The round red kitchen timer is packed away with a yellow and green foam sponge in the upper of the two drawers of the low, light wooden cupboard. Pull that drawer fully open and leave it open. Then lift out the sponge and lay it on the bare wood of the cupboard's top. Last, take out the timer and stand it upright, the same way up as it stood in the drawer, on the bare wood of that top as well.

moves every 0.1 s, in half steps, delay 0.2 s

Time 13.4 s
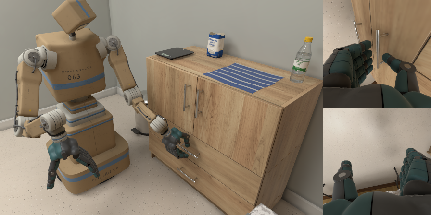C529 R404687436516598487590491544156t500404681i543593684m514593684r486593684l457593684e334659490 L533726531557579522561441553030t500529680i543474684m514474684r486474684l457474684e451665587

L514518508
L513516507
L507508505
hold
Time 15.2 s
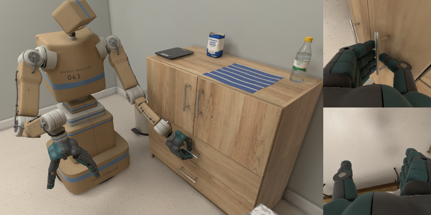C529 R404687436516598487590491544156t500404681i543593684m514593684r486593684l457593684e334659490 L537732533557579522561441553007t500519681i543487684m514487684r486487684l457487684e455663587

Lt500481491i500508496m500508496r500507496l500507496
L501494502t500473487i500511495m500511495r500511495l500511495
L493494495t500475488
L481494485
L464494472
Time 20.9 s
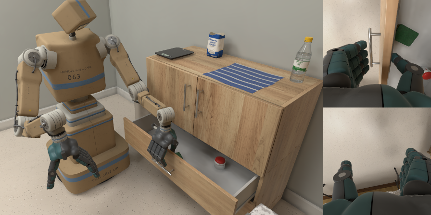C529 R404687436516598487590492544156t500404681i543593684m514593684r486593684l457593684e334659490 L502716502499600499575502566066t500552681i543461683m514461683r486461683l457461683e461650575

L423492437491502509500t500475496
L430490443490502507500
L441490450490502507500t500479496
L455490463
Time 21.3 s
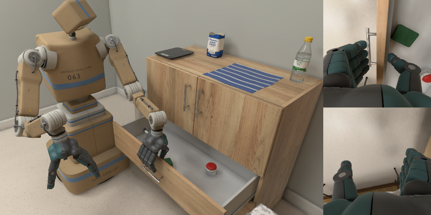C529 R404687436516598487590492544156t500404681i543593684m514593684r486593684l457593684e334659490 L488716490494600495575508566055t500541680i543461683m514461683r486461683l457461683e456648569

L467490473t500484496
L471488477495502503500t500487497
L469488476t500488497
L469488476495502503500t500489497
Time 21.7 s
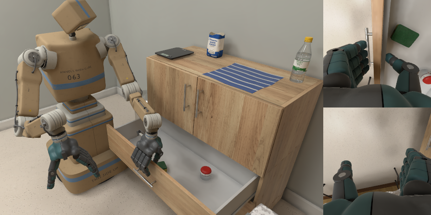C529 R404687436516598487590492544156t500404681i543593684m514593684r486593684l457593684e334659490 L482716485492599493575511566051t500537680i543461683m514461683r486461683l457461683e452646565

L469488476t500488497
L472490479t500486497
hold
hold
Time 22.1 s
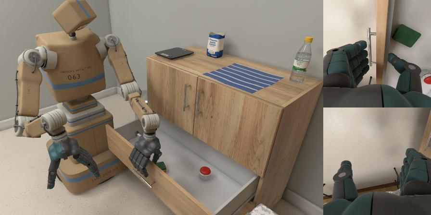C529 R404687436516598487590492544156t500404681i543593684m514593684r486593684l457593684e334659490 L480716483491599493574511566058t500544680i543461683m514461683r486461683l457461683e451645564

Lt500481497
L481490485t500480497
L494484497
L507474508t500479496
L511448512495502503500t500480496
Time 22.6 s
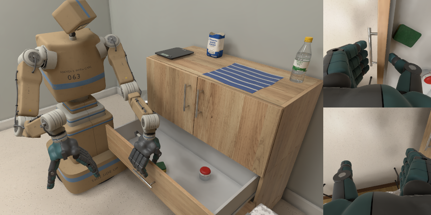C529 R404687436516598487590492544156t500404681i543593684m514593684r486593684l457593684e334659490 L479716482491599493574511566059t500546681i543461683m514461683r486461683l457461683e451645563

L510424510t500486497i500497500m500497500r500497500l500497500
R499496503 L507410508499498503500t500498499i500492500m500492500r500492500l500492500
L511414517503492501500t500519502i500487500m500487500r500487500l500487500
R502496504 L525442534505474504500t500525502
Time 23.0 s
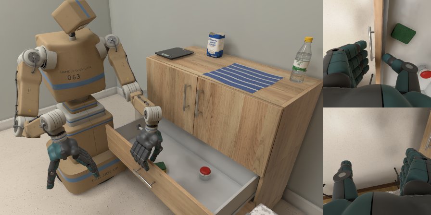C529 R403687436516598487590491544156t500404681i543593684m514593684r486593684l457593684e333659490 L482704484490599490575514565045t500530678i543459683m514459683r486459683l457459683e453647567

L536476553507454508500t500522501
R498496501 L544502565507444510500
L549514569507442510500t500508500
R498496501 L551530572508442511500
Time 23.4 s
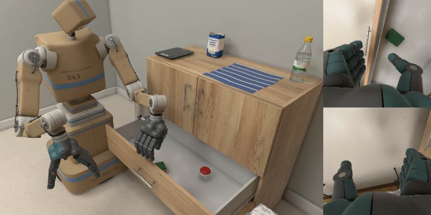C529 R404687436516598487589491544156t500404681i543593684m514593684r486593684l457593684e334659490 L488695493489599490556515582077t500550680i543448683m514448683r486448683l457448683e458648571

L545548571508444511500
L528566555509444509500
L511574537510444506500
L496570523509450504500
